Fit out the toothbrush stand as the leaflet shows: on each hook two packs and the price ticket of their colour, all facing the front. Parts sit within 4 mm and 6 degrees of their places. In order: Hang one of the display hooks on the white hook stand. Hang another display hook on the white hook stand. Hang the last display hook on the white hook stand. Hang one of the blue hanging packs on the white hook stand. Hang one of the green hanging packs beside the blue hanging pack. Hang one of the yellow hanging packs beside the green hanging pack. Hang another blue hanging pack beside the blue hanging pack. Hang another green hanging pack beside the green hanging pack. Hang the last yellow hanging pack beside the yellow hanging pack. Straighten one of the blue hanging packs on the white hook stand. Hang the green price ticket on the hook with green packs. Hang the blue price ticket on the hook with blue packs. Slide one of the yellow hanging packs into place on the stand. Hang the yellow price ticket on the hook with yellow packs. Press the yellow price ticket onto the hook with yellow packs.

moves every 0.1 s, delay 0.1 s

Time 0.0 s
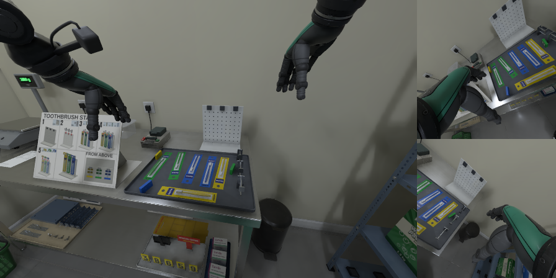C527 R552509348499600500510500600096t515488623i521606624m504606625r487607622l472604602e601506272 L439529341500600500490500401096t515512623i521394624m504394625r487393622l472396602e382529271 E506520

hold
R500497499 L500497499
R500492499e499496500 L500492499e502498502
R500485498e498490500 L500486499e503493503
R500480498501500500500e498484499 L500480499e503488502
R500476498e497480499 L500476498501500500500e504485503
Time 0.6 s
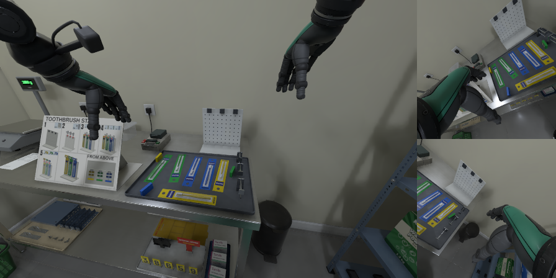C526 R552508349499600501510499600096t515488623i521606624m504606625r487607622l472604602e601507274 L440529342500600500490500401096t515512623i521394624m504394625r487393622l472396602e384531274 E506520

R500472499e495477499 L500472498e505482504
R500473500e495476499 L500474500e505480503
R499477501e496477498 L500476501e504480502
R500480501e498479498 L500480501e503481501
R500479500e498479498 L500479500e503481501
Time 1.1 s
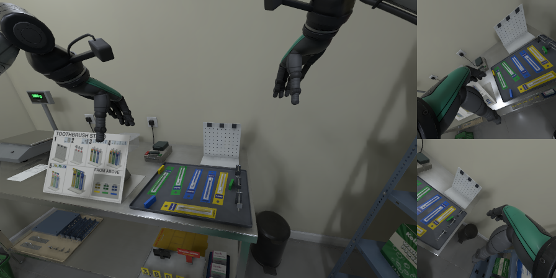C523 R552508353499600501510499599096t515488623i521606624m504606625r487607622l472604602e599508278 L440529347500600501490501401096t515512623i521394624m504394625r487393622l472396602e387535280 E506520

R500479500e498479498 L500479500e502480500
R500480500e498479498 L500480500e503481501
R500480500e498480499 L500480500e503482502
R500480501e498480499 L500479500e503482502
R500482501e499481499 L500482501e502482501
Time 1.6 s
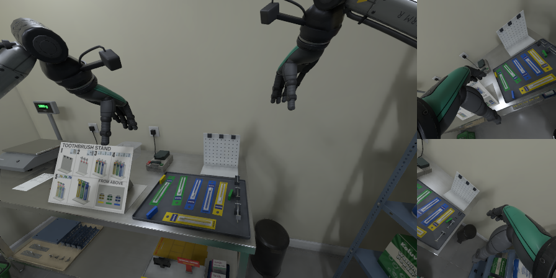C522 R553509357499600501510499599096t515488623i521606624m504606625r487607622l472604602e598509280 L440529350500600501490501401096t515512623i521394624m504394625r487393622l472396602e388537283 E506520

R500482500e499481499 L500482501e503483501
R500482500e499481499 L500482500e503483502
R500482500e499482500 L500482499499500500500e503484502
R501482501499500500500e499481500 L500482500e504484503
R501482501e500481500 L500482501e503484502
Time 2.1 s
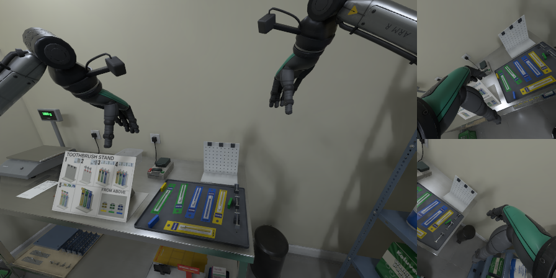C521 R553510359499600500510500599096t515488623i521606624m504606625r487607622l472604602e597510281 L441531352501600500490500401096t515512623i521394624m504394625r487393622l472396602e390539286 E506520

R500487500e502484500 L501487501e501487500
R500493500e502491500 L501493500e502495501
L500498500e502501502
R500500500 L500501500500500501500
hold
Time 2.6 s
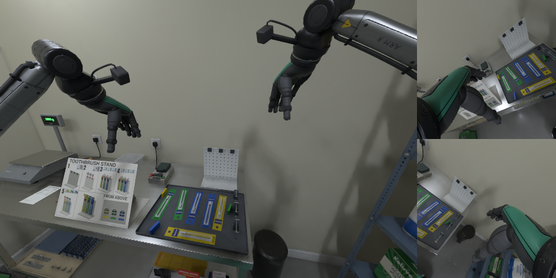C520 R553513359499600500510500599096t515488623i521606624m504606625r487607622l472604602e598512282 L441534353500600500490500401096t515512623i521394624m504394625r487393622l472396602e391543287 E506520

hold
hold
B501501501
B505506505
B510513511
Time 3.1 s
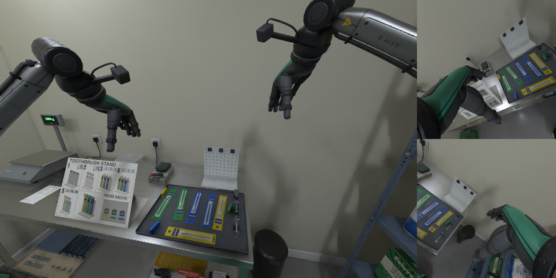C520 R553513359499600500510500599096t515488623i521606624m504606625r487607622l472604602e597511283 L441533353500600500490500401096t515512623i521394624m504394625r487393622l472396602e390542288 E506520

B516519517
B521525523
B525531528
B529537532
B532541536
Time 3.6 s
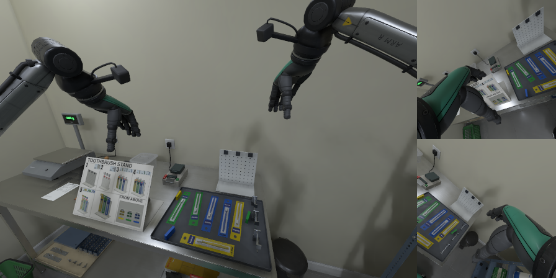C520 R553513359499600500510500599096t515488623i521606624m504606625r487607622l472604602e600511279 L441533353500600500490500401096t515512623i521394624m504394625r487393622l472396602e393542287 E506520

B535544540
B536546542
B538548543
B538549543
B538549543
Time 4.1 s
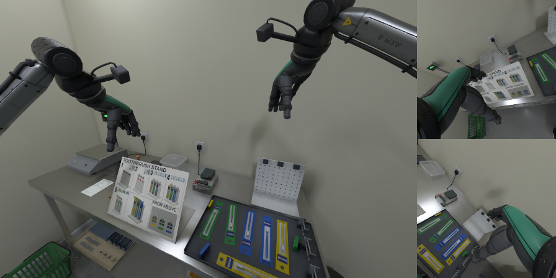C520 R553513359499600500510500599096t515488623i521606624m504606625r487607622l472604602e598511282 L441533353500600500490500401096t515512623i521394624m504394625r487393622l472396602e391542287 E506520

B537547541
B535544539
B532540536
B529536532
B525531527
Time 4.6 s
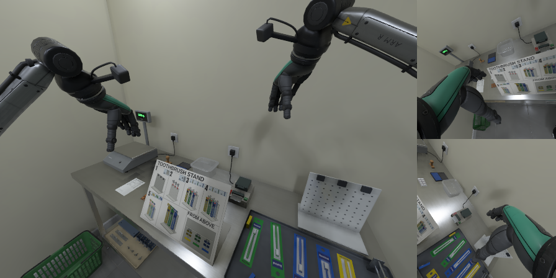C521 R553513359500600500510500599096t515488623i521606624m504606625r487607622l472604602e598511281 L441533353500600500490500401096t515512623i521394624m504394625r487393622l472396602e391542287 E506520

L502498497 B520525523
B515518517
B510512511
hold
hold
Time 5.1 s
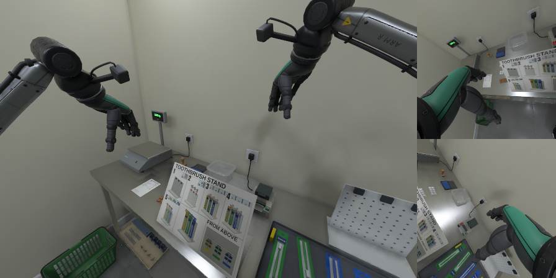C521 R553513359500600500510500599096t515488623i521606624m504606625r487607622l472604602e599511281 L441533352500600500490500401096t515512623i521394624m504394625r487393622l472396602e392542286 E506520

hold
hold
hold
hold
hold
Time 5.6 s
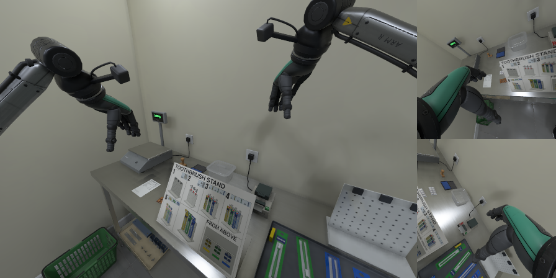C520 R553513359499600500510500599096t515488623i521606624m504606625r487607622l472604602e598511282 L441533352500600500490500401096t515512623i521394624m504394625r487393622l472396602e391542287 E506520

hold
hold
E499501
E484508
E455523
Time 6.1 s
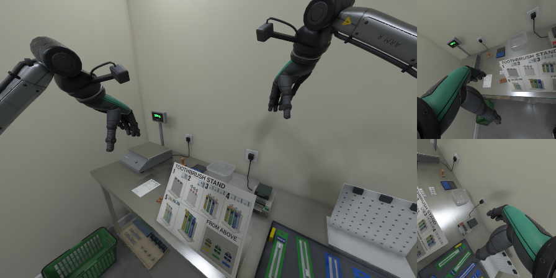C521 R551512360499600500509500600096t515488623i521606624m504606625r487607622l472604602e597511283 L439533352500600500491500400096t515512623i521394624m504394625r487393622l472396602e390542286 E505521

E421540
E394553
E385557
E397552
E427537
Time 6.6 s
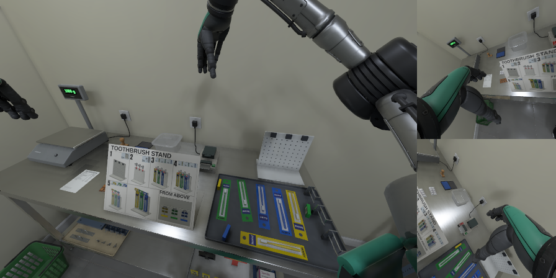C535 R484508371499600500460500592096t515488623i521606624m504606625r487607622l472604602e561507325 L390528310500600500539500408096t515512623i521394624m504394625r487393622l472396602e378538229 E477535

hold
hold
hold
hold
hold
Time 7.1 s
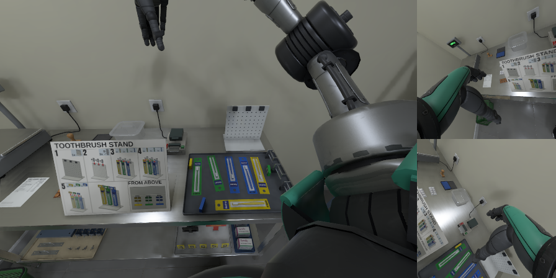C539 R465507368500600500448500585096t515488623i521606624m504606625r487607622l472604602e548506333 L380527294500600500552500415096t515512623i521394624m504394625r487393622l472396602e380537212 E469539

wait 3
Ri501500500r500489501l500498501
Ri502500500m501500500r500458494l502476507
Rm502500500r502436467l506446496
Ri502500500m502500500r503448447l507438468
Rr502475456l504461454
Rl502488462
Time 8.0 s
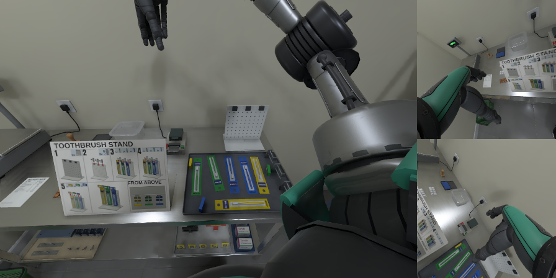C539 R465507368500600500448500585096t515488623i523605624m506606625r490540581l478542588e548506333 L380527294500600500552500415096t515512623i521394624m504394625r487393622l472396602e380537212 E469539

hold
Ri500498501r500501495l501501494
R504503500t500505501i500492501m500495500l500500498
R511509502500501500500
R523518504500503500500t500504501m500495500
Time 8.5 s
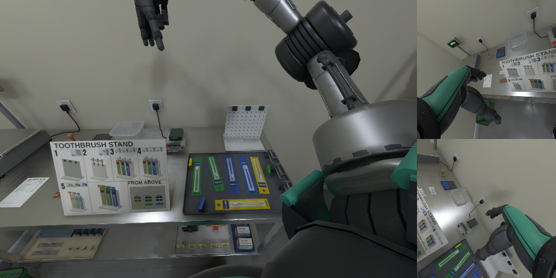C539 R467508368500600500448500585096t515490624i524600626m506604625r490540567l479539560e550507334 L380527294500600500552500415096t515512623i521394624m504394625r487393622l472396602e380537212 E469539

R534528506500504500500t500506501i500498500m500495500
R542534507500505500500t500505500i500499500m500495500
R545536508500506500500t500511502i500495501r500500499l501500499
R546537508500506500500t500501500i500499500l501500500
R545537507500505500500i500501500
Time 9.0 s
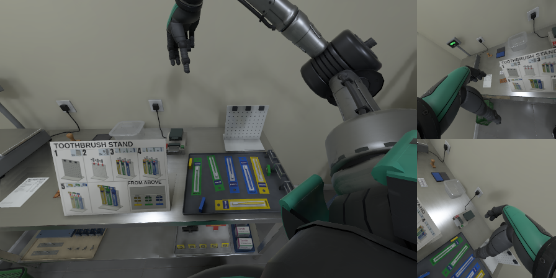C539 R486524371499600501456499590081t515500625i524595626m506597625r490540566l479539559e572519332 L380527294500600500552500415096t515512623i521394624m504394625r487393622l472396602e379537212 E469539

R544537507500505500500
R545537507500506500500
R545537508500506500500
R545537508500505500500
R545537508500505499500
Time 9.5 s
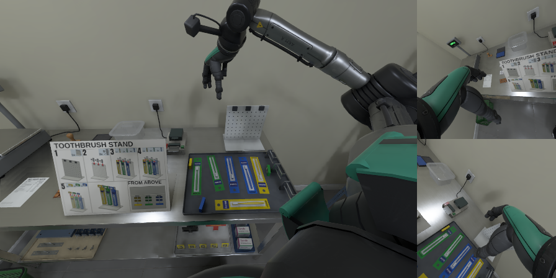C539 R510544375499600502465498594084t515498625i524596626m506597625r490540566l479539559e594529321 L380527294500600500552500415096t515512623i521394624m504394625r487393622l472396602e380537212 E469539

R546537507500506499500
R545537507500506500500
R545537507500505500500
R545538508500505500500
R545537508501506500500
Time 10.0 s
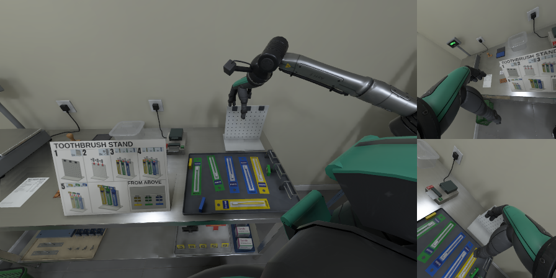C539 R534564380499600502475498597084t515497625i524596626m506597625r490540566l479539559e609533304 L380527294500600500552500415096t515512623i521394624m504394625r487393622l472396602e380537212 E469539

R545537508501506500500e516503472
R545537507500506500500e513503475
R545537508500506500500e511503477
R544537507501506500500
R545538507501505500500
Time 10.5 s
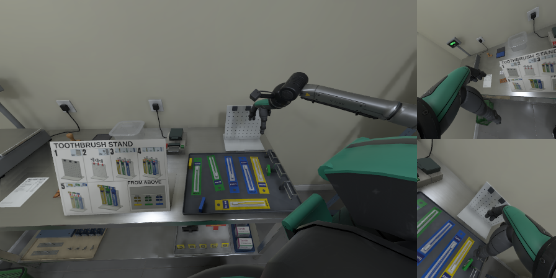C539 R557584384499600503485497599084t515497625i524597626m506597625r490540566l479539559e616534291 L380527294500600500552500415096t515512623i521394624m504394625r487393622l472396602e380537212 E469539

R545537507501505500500
R544537508501506500500
R543537508501506500500
R537536506500505500500e501503499
R527534505500503500500
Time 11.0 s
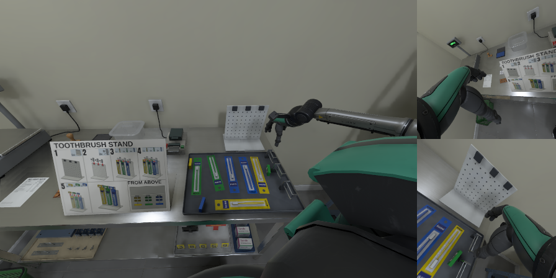C539 R581604388499600504495496600084t515497625i524597626m506597625r490540566l479539559e617533288 L380527294500600500552500415096t515512623i521394624m504394625r487393622l472396602e380537212 E469539

R515527503501502500500
R507519501
R501510500
hold
hold
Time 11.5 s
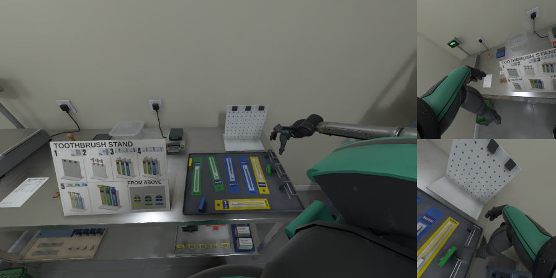C539 R587615389499600504498496600084t515497625i524596626m506597625r490540566l479539559e616534290 L380527294500600500552500415096t515512623i521394624m504394625r487393622l472396602e380537212 E469539

hold
R500500500
R500504501
R499510501
R499518502500499500500
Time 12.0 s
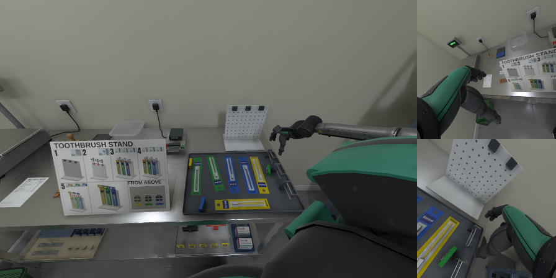C539 R586617389499600504498496600084t515497625i524597626m506597625r490540566l479539559e616534291 L380527294500600500552500415096t515512623i521394624m504394625r487393622l472396602e380537212 E469539

R499524502
R499525501
R500524500
R500519500
R500511500500500500500
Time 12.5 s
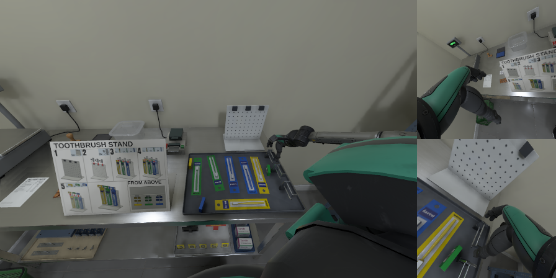C539 R586629390499600504497496600084t515497625i524596626m506597625r490540566l479539559e613536297 L380527294500600500552500415096t515512623i521394624m504394625r487393622l472396602e380537212 E469539

R500504500
R500501500
R500500500
hold
Rt500501500i500498500m500497500
Rt500504500i500496500m500495500
Rm500495500
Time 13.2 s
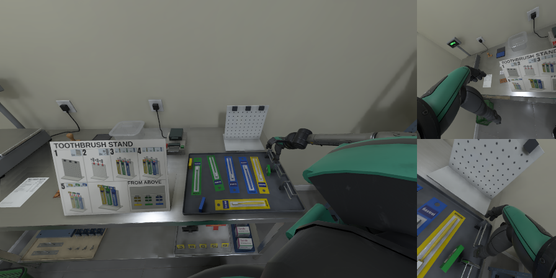C539 R586631390499600504497496600080t515499625i524594626m506594625r490540566l479539559e613536298 L380527294500600500552500415096t515512623i521394624m504394625r487393622l472396602e380537212 E469539

Ri500497500m500495500
Rt500503500i500497500m500495500
Rt500503500i500496500m500495500
Rt500503500m500495500
Rt500498500i500496500m500495500
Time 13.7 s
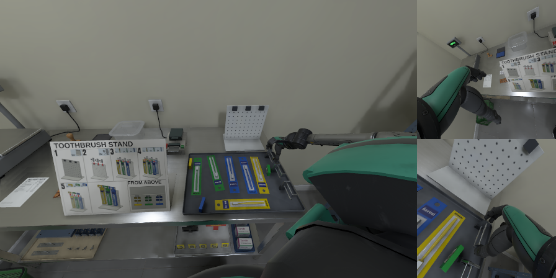C539 R586630390499600504497496600071t515503625i524590626m506587625r490540566l479539559e613536298 L380527294500600500552500415096t515512623i521394624m504394625r487393622l472396602e380537212 E469539

Ri500496500m500495500
Rm501500500
Rt500499500i500496500
Rt500499500i500496500m500502500
Ri500496500
Rt500503500i500499500m500498500
